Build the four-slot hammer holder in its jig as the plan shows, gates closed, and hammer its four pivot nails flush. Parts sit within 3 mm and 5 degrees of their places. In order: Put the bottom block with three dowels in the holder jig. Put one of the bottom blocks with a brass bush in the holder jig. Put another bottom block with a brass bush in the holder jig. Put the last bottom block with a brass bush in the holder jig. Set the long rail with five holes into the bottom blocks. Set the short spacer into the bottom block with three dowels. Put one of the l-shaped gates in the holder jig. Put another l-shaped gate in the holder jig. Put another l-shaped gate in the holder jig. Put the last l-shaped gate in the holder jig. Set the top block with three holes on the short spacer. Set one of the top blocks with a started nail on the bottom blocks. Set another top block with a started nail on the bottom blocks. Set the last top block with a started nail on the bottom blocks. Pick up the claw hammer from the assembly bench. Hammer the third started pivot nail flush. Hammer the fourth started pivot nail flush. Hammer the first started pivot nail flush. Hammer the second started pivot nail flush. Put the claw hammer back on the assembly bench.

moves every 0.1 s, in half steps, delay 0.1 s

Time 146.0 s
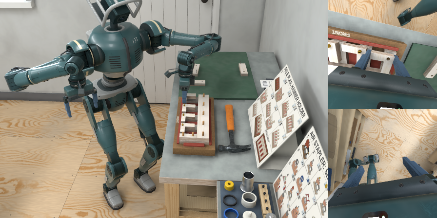C534 R407718567499600500418500443110e339687583 L520743625498600501511499599062e558697688

L500510500
L500512500
L500512500
L500512500
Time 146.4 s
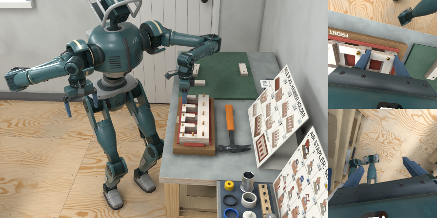C534 R407718567499600500418500443110e339687583 L520745625498600501511499599062e558698688

L500512500
L500516500
L500500500
hold
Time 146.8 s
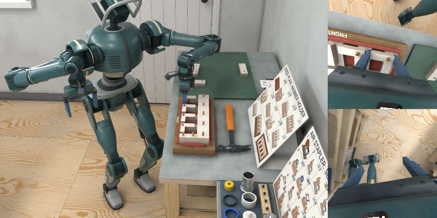C534 R407718567499600500418500443110e339687583 L519746625498600501511499599062e558699688

hold
hold
hold
hold
L500500500500500500510
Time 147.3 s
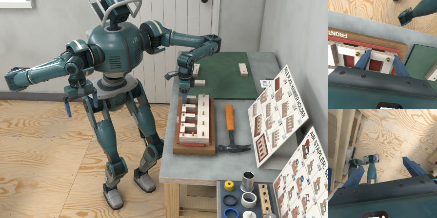C534 R407718567499600500418500443110e339687583 L519746625498600501511499599062e558699688

L500500500500500500506
hold
L500496500
L500488500
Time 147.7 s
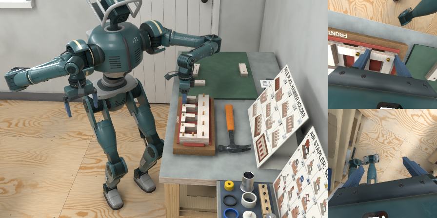C534 R407718567499600500418500443110e339687583 L519746625498600501511499599068e558699688

L500474500
L500460500
L500454500
L500454500
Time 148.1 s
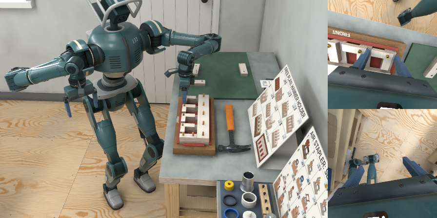C534 R407718567499600500418500443110e339687583 L519741625498600501511499599068e558697688

L500464500
L500476500
L500488500
hold
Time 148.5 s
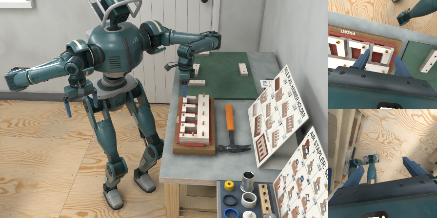C534 R407718567499600500418500443110e339687583 L520733625498600501511499599068e558693687

hold
hold
B501499501
B504495506
B509489515
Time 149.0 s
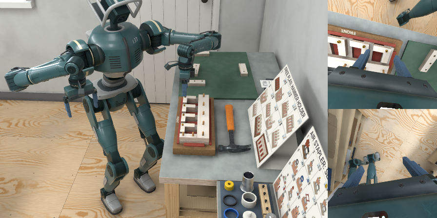C534 R407718566499600500418500443110e339687583 L520732625498600501511499599068e558693687

B516482524
B521477531
B525472537
B528469542
